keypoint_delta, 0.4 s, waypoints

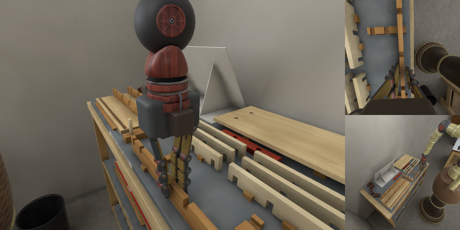R -9 260 280, 0 100 0, -86 0 -52, 17. Base. Camera 321, -1 38 92, 100 3 0

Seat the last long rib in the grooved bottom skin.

R500500500486500492514500509
